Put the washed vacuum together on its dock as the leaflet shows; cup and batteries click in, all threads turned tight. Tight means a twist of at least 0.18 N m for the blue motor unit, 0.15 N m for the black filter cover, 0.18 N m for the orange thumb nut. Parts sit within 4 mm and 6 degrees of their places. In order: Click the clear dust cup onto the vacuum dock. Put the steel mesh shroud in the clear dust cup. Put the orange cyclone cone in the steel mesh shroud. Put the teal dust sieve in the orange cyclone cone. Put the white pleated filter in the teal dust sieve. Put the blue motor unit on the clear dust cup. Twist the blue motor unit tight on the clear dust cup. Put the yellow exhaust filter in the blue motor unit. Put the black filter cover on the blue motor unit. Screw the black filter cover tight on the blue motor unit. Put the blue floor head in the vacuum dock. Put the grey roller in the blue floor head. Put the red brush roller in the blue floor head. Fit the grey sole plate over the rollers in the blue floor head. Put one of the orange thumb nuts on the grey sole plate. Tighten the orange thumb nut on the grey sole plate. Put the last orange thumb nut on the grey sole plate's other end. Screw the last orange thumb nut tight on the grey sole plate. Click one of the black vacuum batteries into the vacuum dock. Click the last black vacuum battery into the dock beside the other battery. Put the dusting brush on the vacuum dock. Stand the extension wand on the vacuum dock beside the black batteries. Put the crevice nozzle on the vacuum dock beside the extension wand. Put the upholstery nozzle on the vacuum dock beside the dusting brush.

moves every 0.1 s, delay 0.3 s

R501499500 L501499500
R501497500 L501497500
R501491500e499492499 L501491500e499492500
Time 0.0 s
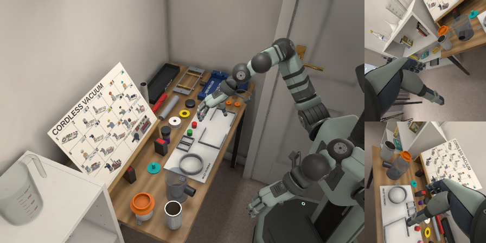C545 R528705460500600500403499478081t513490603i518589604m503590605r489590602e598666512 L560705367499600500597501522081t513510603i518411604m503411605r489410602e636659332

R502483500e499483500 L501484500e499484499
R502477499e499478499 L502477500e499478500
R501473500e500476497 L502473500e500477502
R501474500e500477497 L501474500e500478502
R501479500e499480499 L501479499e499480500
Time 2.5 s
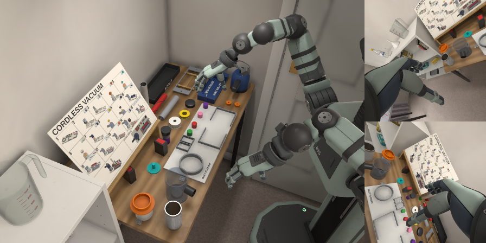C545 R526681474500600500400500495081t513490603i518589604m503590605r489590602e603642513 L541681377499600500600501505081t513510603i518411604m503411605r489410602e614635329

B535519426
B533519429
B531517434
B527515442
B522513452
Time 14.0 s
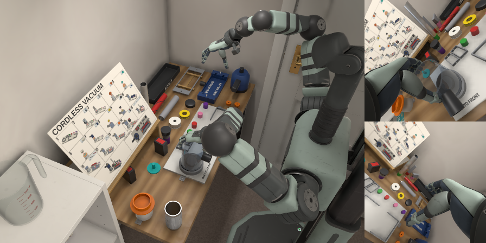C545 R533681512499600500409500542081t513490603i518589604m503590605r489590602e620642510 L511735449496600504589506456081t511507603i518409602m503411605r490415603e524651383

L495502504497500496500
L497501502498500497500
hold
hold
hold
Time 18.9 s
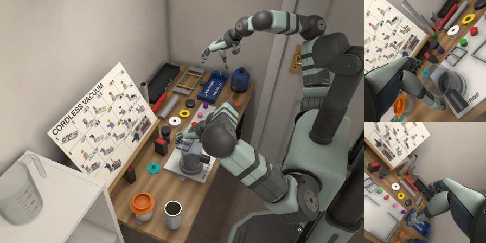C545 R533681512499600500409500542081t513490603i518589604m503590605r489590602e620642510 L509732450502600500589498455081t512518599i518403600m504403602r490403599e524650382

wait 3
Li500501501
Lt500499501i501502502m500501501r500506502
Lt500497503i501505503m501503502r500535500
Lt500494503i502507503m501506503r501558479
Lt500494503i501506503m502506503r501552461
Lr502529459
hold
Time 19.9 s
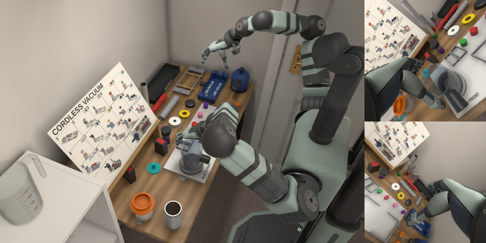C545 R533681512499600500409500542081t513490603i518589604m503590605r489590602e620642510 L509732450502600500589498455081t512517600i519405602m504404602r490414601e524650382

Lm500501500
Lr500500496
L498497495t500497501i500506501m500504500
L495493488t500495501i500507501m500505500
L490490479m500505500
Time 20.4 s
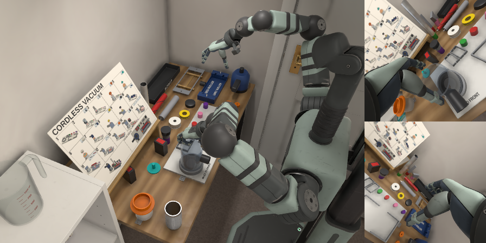C545 R533681512499600500409500542081t513490603i518589604m503590605r489590602e620642510 L509732450502600500589498455081t512511603i520411604m506410605r491467558e524650382

L486488471500499501500t500496501m500505500e494498468
L483487464t500496501i500501500m500502500e494500461
L482488458500499501500t500488502i500505501m500505501r500500498
L484491454t500498500i500501500m500501500r501500500
L487496452500499501500t500492501i500504501m500505500r500500499
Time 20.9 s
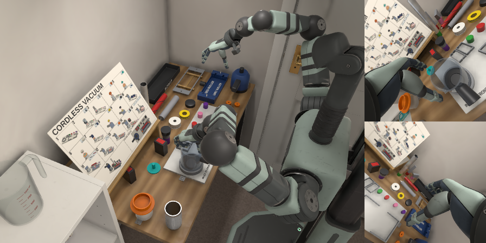C545 R533681512499600500409500542081t513490603i518589604m503590605r489590602e620642510 L505729442502600500589498455076t512506604i519418605m505416605r491466556e522649372

L490501451500498501500t500505499i500497500m500499500r500500501
L492505452m500498500
L493509452500499500500e502522451
L493513452i500499499
L493515455
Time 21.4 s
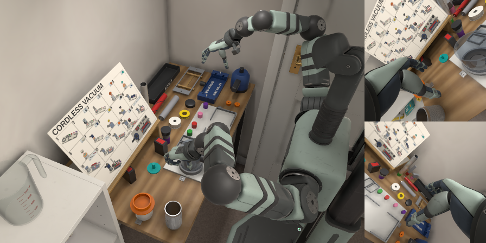C545 R533681512499600500409500542081t513490603i518589604m503590605r489590602e620642510 L497725420500600500590500457065t512498606i519421606m505420605r492466555e522651346

L493515460
L494515468
L497514478
L499511487
hold
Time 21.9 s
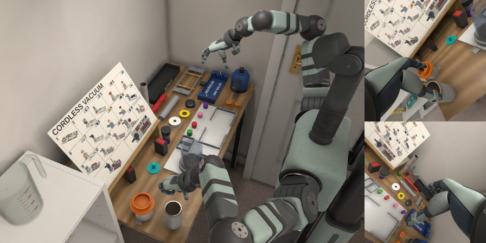C545 R533681512499600500409500542081t513490603i518589604m503590605r489590602e620642510 L492732393500600501591500458073t512503605i520418605m505418605r491466555e526665320

hold
hold
L501499500
hold
L501499500
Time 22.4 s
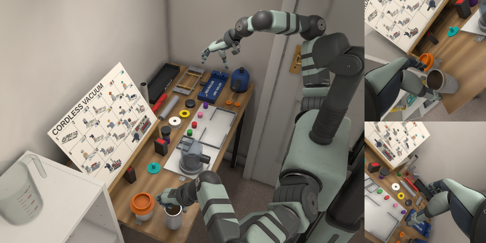C545 R533681512499600500409500542081t513490603i518589604m503590605r489590602e620642510 L491737386500600500591500458073t512503605i520418605m505418605r491466555e529671313

L501499501
hold
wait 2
L501504500t500498500i500502500m500502500
L501509500500499501500t500497501i500503501
L501511499t500501500i500501500m500501500
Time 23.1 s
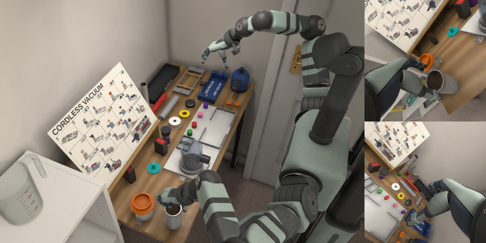C545 R533681512499600500409500542081t513490603i518589604m503590605r489590602e620642510 L491737386500600500591500458073t512503605i520418605m505418605r491466555e528671314

L501511500t500501500i500501500
L501507500t500496500i500503500m500502500r500500499
Lt501490501i500505501m500505500r500500497
hold
Lt500503499i500499500m500501500r500500501
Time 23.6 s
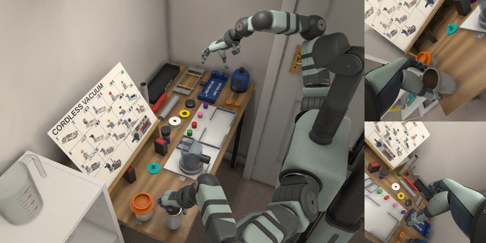C545 R533681512499600500409500542081t513490603i518589604m503590605r489590602e620642510 L491742387499600500591501459070t512503605i519420605m505419605r491466555e527672314

Lt500503499i500501499m500502500
Lm500505500
Lt500499500i500503500m500505500
Lt500498500i500505500m500505500
Lm500505500
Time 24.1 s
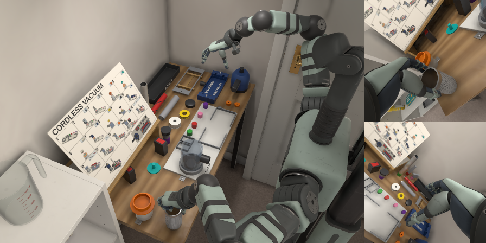C545 R533681512499600500409500542081t513490603i518589604m503590605r489590602e620642510 L491742386499600500591501459062t513498605i519424606m505424605r491466555e527673314

Lm500505500
Lt500503500i500504500m500499500
Li500505500m500499500
hold
Lt500498500i501500500m500502500
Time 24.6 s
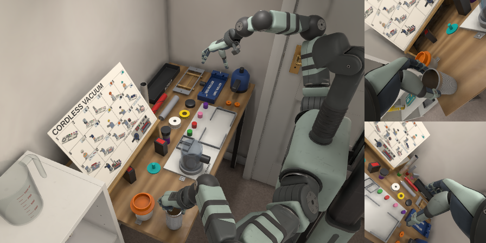C545 R533681512499600500409500542081t513490603i518589604m503590605r489590602e620642510 L491742387499600500591501459056t513498605i519429605m505430606r491466555e527673314

Lt500492500i500501500m500505499r500500498
Lt500489501i500503500m500506499
Lt500491500r500500497
Lt500491500i499506499m500506499
Lr500500498
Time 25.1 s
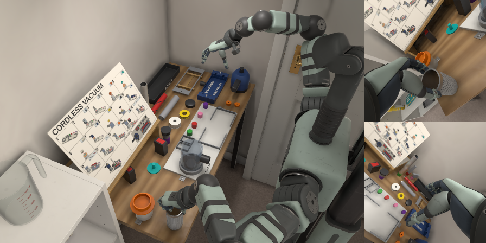C545 R533681512499600500409500542081t513490603i518589604m503590605r489590602e620642510 L491742386499600500591501459054t513498605i520431606m505431605r491466554e527673314

Lr500500498
L501497500m500504499r500500498
L501489503
L501479507r500499498
L501470516
L502465526e495472524
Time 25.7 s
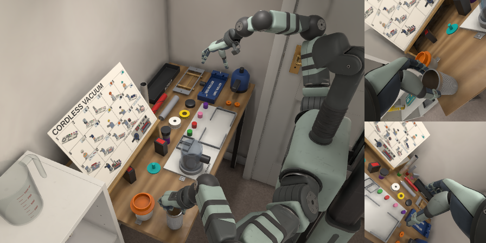C545 R533681512499600500409500542081t513490603i518589604m503590605r489590602e620642510 L491742387499600500591501459053t513498605i519433605m505432605r491466551e527673314

L503464534r500499498
L504465539500500499500
L505466541
L507467541
L510469541
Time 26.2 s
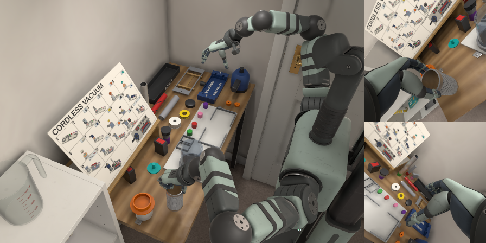C545 R533681512499600500409500542081t513490603i518589604m503590605r489590602e620642510 L492725399500600500591500459053t513498605i519433605m505432605r491465548e526660325

L512470542
L514473543e505483541
L516477544
L519485545
L521492545
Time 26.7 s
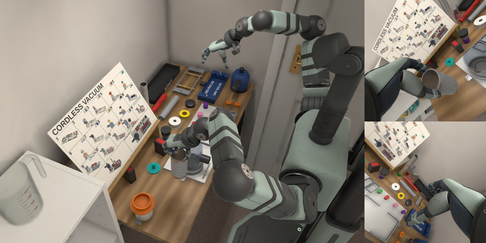C545 R533681512499600500409500542081t513490603i518589604m503590605r489590602e620642510 L496708423500600500591500459053t513498605i519433605m505432605r491464547e528644347

L520502540
L518511532
L511517519
L505522508
L502528501
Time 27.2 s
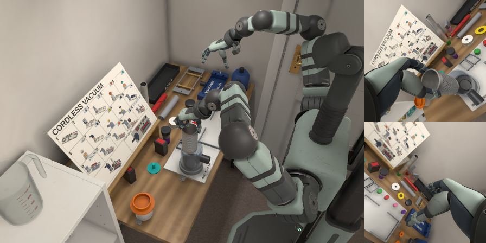C545 R533681512499600500409500542081t513490603i518589604m503590605r489590602e620642510 L506704447500600500591500459053t513498605i519433605m505432605r491464547e533638371

L501532498e486515508
L501533498
L501533499
L501529499
L500523498
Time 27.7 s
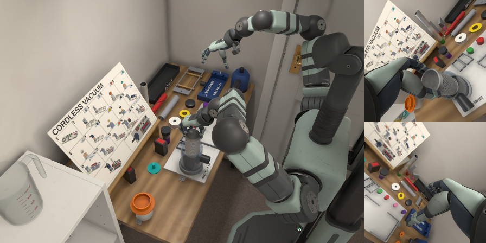C545 R533681512499600500409500542081t513490603i518589604m503590605r489590602e620642510 L509719451500600500591500459053t513498605i519433605m505432605r491464547e530643380

L500513498
L501504498
hold
Lt501490501m500504500
hold
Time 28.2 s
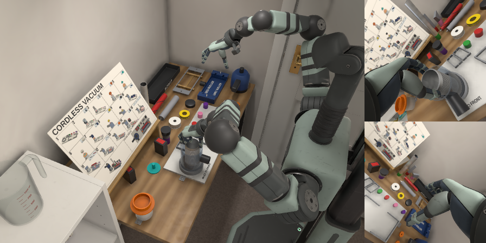C545 R533681512499600500409500542081t513490603i518589604m503590605r489590602e620642510 L509731451500600500591500459053t513498605i519433605m505432605r491464547e526649384

L500499499
hold
L499499498
hold
hold
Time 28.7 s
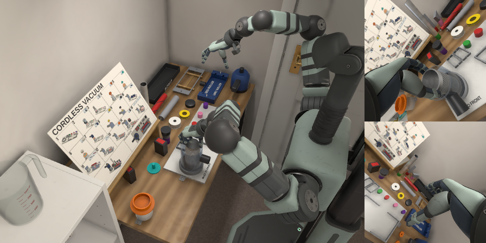C545 R533681512499600500409500542081t513490603i518589604m503590605r489590602e620642510 L509731451500600500591500459053t513498605i520432605m505432605r491464547e526649384

hold
L500500500498500500500
L499501501496500500500
hold
L500501500
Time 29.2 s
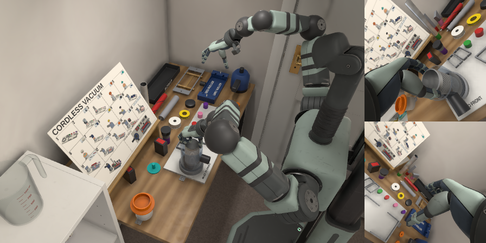C545 R533681512499600500409500542081t513490603i518589604m503590605r489590602e620642510 L508731451500600500591500459053t513498605i520432605m505432605r491464547e526649384

L500503499
L501505498
L501507499
L501508499
L501509499
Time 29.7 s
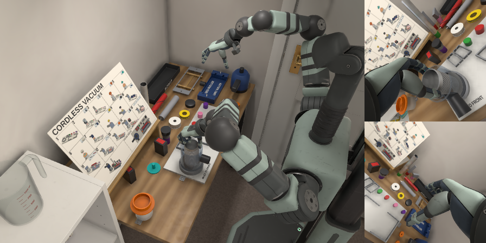C545 R533681512499600500409500542081t513490603i518589604m503590605r489590602e620642510 L508733451500600497591498459053t513498605i520432605m505432605r491464547e526649386

L500508498
L500505498
hold
hold
hold
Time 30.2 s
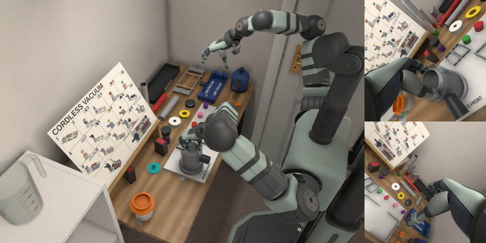C545 R533681512499600500409499542081t513490603i518589604m503590605r489590602e620642510 L508737451500600497591499459053t513498605i519433605m505433605r491464547e525651388

Lt500495500i500502500m500502500
Lt500499500i500499500m500499500
Lt500501500
Li500499500m500498500
Lt500501500i500499500
Lt500502500i500498500m500497500
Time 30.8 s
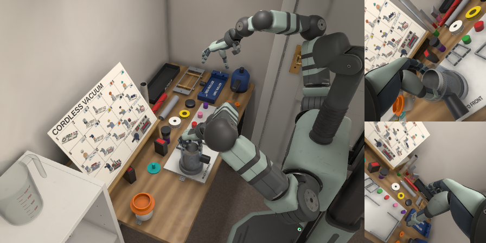C545 R533681512499600500409499542081t513490603i518589604m503590605r489590602e620642510 L508737451499600497591499459054t513499605i520432605m505433605r491464547e525652388

Lt500503500m500495501
hold
Lm500494501
Lt500504500i500498500m500494501
L501498499t500507499i500497500m500491501
L501492499m500490501
L501485499t500509498i500497500m500490500
L501482498t500509498m500492500
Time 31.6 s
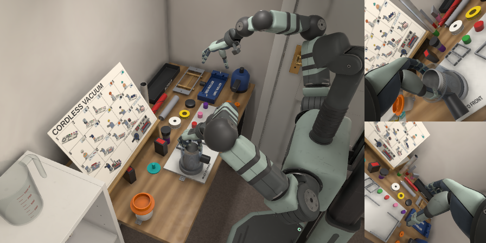C545 R533681512499600500409499542081t513490603i518589604m503590605r489590602e620642510 L508737451500600497591499459055t513499606i520430605m505432605r491464547e525652388

L502486498t500503499i500497500m500498499r500501503
L501493499t500498500i500494500m500498500r500501504
Lr500501505
Lt499497500m500499500r500501505
Lt499497500r500501504
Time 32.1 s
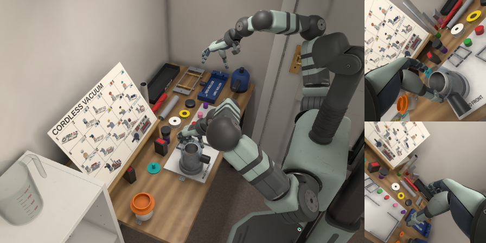C545 R533681512499600500409500542081t513490603i518589604m503590605r489590602e620642510 L508731451500600497591499459071t513507604i520426605m506422605r491465548e527648386

L501499498501500501500
L500499497t500501500i500497500m500497500
L494497492t500505500i500493500m500493500r500500501
L487495485m500494500e491502483
L479494477
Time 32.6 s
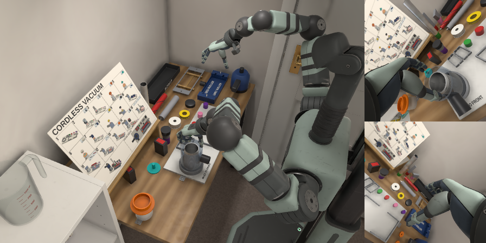C545 R533681512499600500409500542081t513490603i518589604m503590605r489590602e620642510 L508730451500600497591499459069t513502605i520421605m506421605r491466555e527648386

L473495470
L469496464
L467497462501501500500
L467500460
L468504460501500500500e491515456
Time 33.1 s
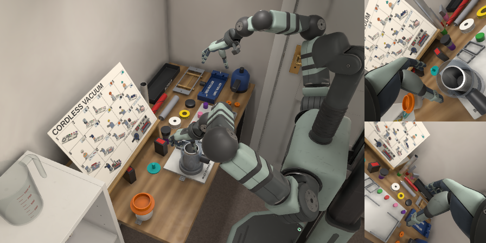C545 R533681512499600500409500542081t513490603i518589604m503590605r489590602e620642510 L499728442499600497591499459080t512507604i520414605m506415605r491466556e523648374

L470508460502500500500
L470512460
L471515461
L472517462501500500500
L473518464
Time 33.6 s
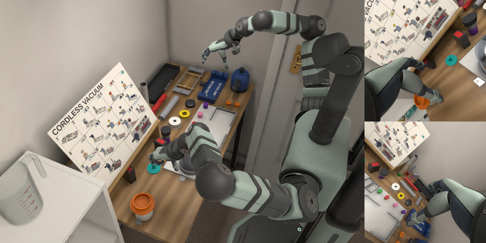C545 R533681512499600500409500542081t513490603i518589604m503590605r489590602e620642510 L481730421500600500591500458080t512507604i520414605m506415605r491466556e519654350

L476518468
L483517477
L489514486
L495508493
hold
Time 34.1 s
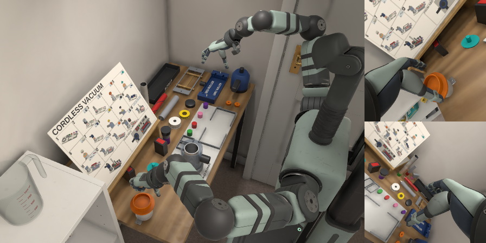C545 R533681512499600500409500542081t513490603i518589604m503590605r489590602e620642510 L467738403500600501591500458080t512507604i520414605m506415605r491466556e518664334

hold
hold
hold
hold
L502499501
hold
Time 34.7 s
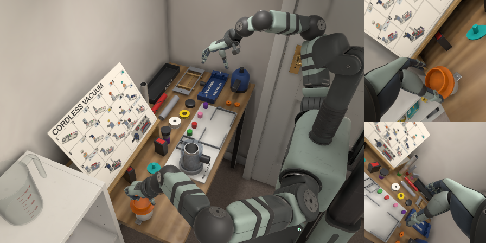C545 R533681512499600500409500542081t513490603i518589604m503590605r489590602e620642510 L462743397500600501591501458080t512507604i520414605m506415605r491466556e518667332

hold
hold
L501506500t500497501i500502501m500501500e497506501
L500512500t500493502i500504501m500503500r500500499e495509502
L500514499t500498500i500501500m500501500r501500500
L500512500t500496501i500502500m500502500r500500499
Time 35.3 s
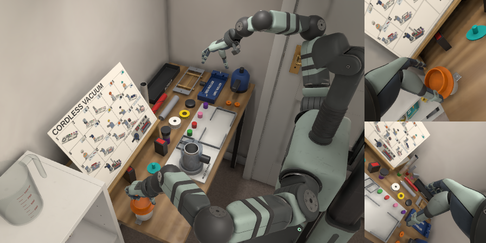C545 R533681512499600500409500542081t513490603i518589604m503590605r489590602e620642510 L463743397500600501591501458080t512507604i520414605m506415605r491466556e518667332

L501507500t500493501i500503500m500504500r500500497
L501502500t500502499i500500499m499500500r500500501
L501500500499500500500i500499500m500499500r500500501
Li500499500m500502500
Lt500499499i500505500m500505500
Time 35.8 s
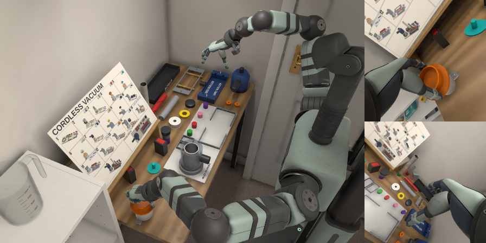C545 R533681512499600500409500542081t513490603i518589604m503590605r489590602e620642510 L462749398500600501591500458073t513503605i520417606m506417605r492466555e516670332

L501499499t500495500i500504500
Li500504500m500505500
Lt500495500i500504500m500505500
Lt500495500m500505500
Lt500499500i500504500m501500500
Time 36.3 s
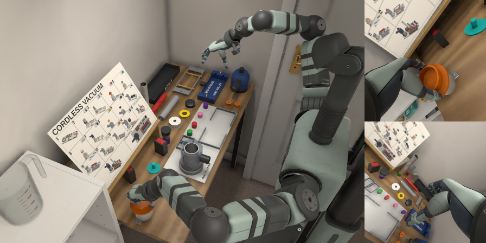C545 R533681512499600500409500542081t513490603i518589604m503590605r489590602e620642510 L462749398500600500591500458070t513503604i520420606m505421605r492466555e516670333

Lt500498500i500499500m500501500
Lt500493501i500501500m500503500r500500499
Lt500488500i500503500m500506499r500500497
Li500504500
Li500505500
Lr500500498
Lr500500498
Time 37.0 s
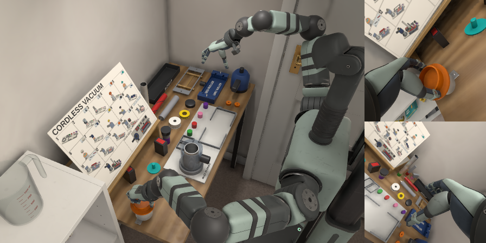C545 R533681512499600500409500542081t513490603i518589604m503590605r489590602e620642510 L462749397500600500591500458061t513498605i520424605m505424605r492466554e516670333

Lr500500498
L501497500
L501486500r500500498
L502472501
L504459504
L507452508t501489500r500499498
L512451514
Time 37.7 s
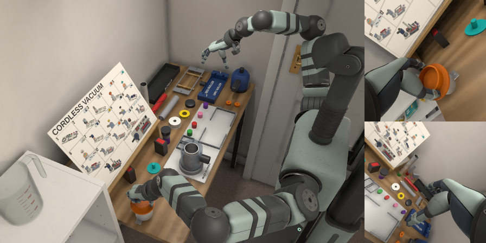C545 R532681512500600500409500542081t513490603i518589604m503590605r489590602e620642510 L462747397500600500591500458060t513498604i520424605m506424605r492466550e516669333

L518455521e507479513
L525466529500500500500e504481519
L530477535r500499500
L532485539
L534488541
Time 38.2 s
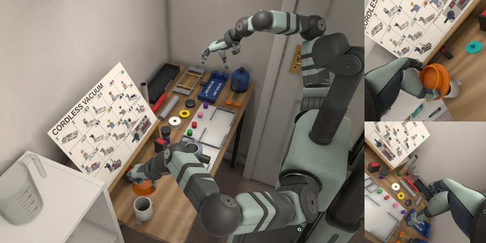C545 R533681512499600500409499542081t513490603i518589604m503590605r489590602e620642510 L467723404500600500591500458060t513497604i520424605m506424605r492465547e521658335

L533485540
L532481539
L533484538
L536490537501500500500e509490536
L536498536
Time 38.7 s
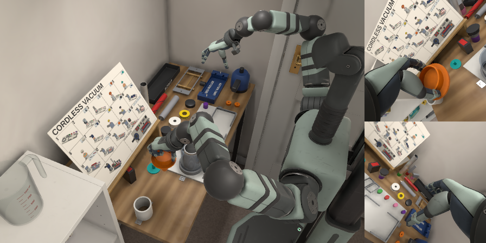C545 R533681512499600500409500542081t513490603i518589604m503590605r489590602e620642510 L484714425500600500591500458060t513497604i520424605m506424605r492464547e524647352

L534506533
L528511526
L521513519
L511518509
L504522502
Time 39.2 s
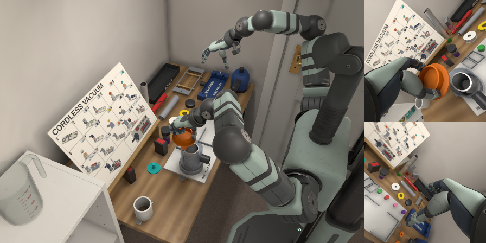C545 R533681512499600500409500542081t513490603i518589604m503590605r489590602e620642510 L503711445500600500591501458060t513497604i520424605m506424605r492464547e530641372

L501524498
L500523498
L501514499
hold
L501499498
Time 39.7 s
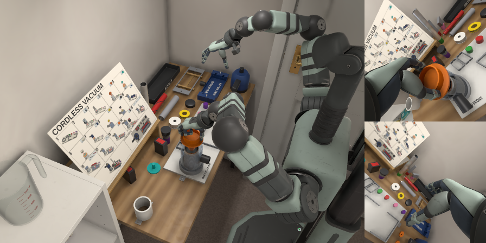C545 R533681512499600500409500542081t513490603i518589604m503590605r489590602e620642510 L509722451500600501591500458060t513497604i520424605m506424605r492464547e530644381

hold
hold
hold
L500499498
L499499498
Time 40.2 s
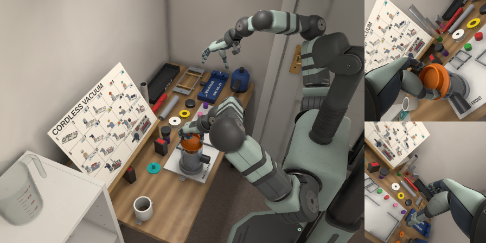C545 R533681512499600500409500542081t513490603i518589604m503590605r489590602e620642510 L509726451500600501591500458060t513497604i520424605m506424605r492464547e528645382

hold
hold
hold
L502500498
L502501498
L501503499
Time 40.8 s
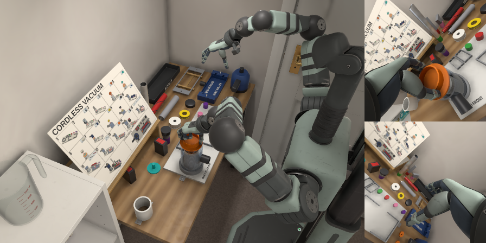C545 R533681512499600500409500542081t513490603i518589604m503590605r489590602e620642510 L508726450500600501591500458060t513497604i520424605m506424605r492464547e528645382

L501505499
L501508499
L501511498e494509504
L501512498
L500510499
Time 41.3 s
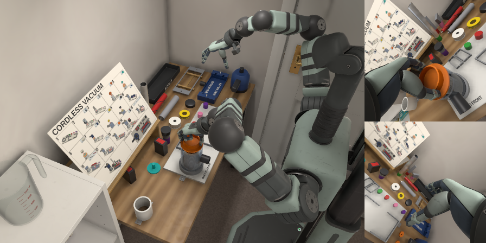C545 R533681512499600500409500542081t513490603i518589604m503590605r489590602e620642510 L509728450500600501591501458060t513497604i520424605m506424605r492464547e528646383

L501506499
hold
hold
hold
Lt501492500i499504500m500505500
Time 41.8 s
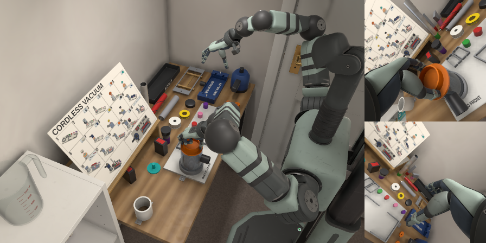C545 R533681512499600500409500542081t513490603i518589604m503590605r489590602e620642510 L509733450500600501591501458060t513497604i520424605m506424605r492464547e526649384

L500500499t500497500i500501500m500502500
Lt500501500i500499500m500499500
hold
Lt500501500i500499500m500499500
Li500499500m500499500
Lt500503500i500497500m500497500
Lt500506500i500494500m500494500r500501502
Lm500494500r500501504
Lr500501505
Lr500501505
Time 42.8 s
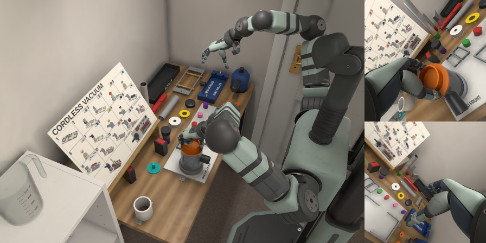C545 R533681512499600500409500542081t513490603i518589604m503590605r489590602e620642510 L509733450500600501591500458067t513501604i520421605m506421605r492464547e526649384

Lr500501504
L500498499i500499500
L500492499t500501500m500499500r500500502
L501485498
L502482498
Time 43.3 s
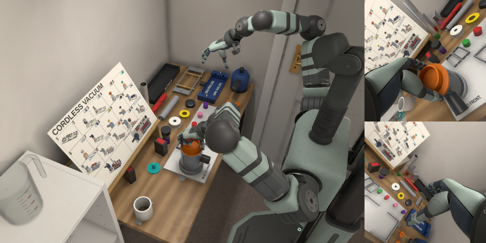C545 R533681512499600500409500542081t513490603i518589604m503590605r489590602e620642510 L509733450500600501591500458076t513505604i520417605m506416605r492466554e526649384

L502483499
L501490499
hold
hold
L493494499500499500500t500496500i500503500m500503500
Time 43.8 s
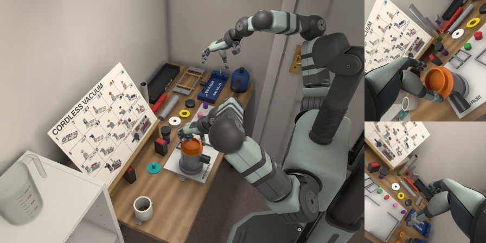C545 R533681512499600500409500542081t513490603i518589604m503590605r489590602e620642510 L509726450500600501591501458078t513506604i520416605m506415605r492466556e528646382

L485489498500498500500t500493500i500506500m500506500
L476489495500495500500t500490500i500509500m500509500
L468494491500492500500t499489500i500510500m500510500
L464507489500489500500t499489500i500511500m500511500
L464521488500486500500t500489500i500511500m500511500
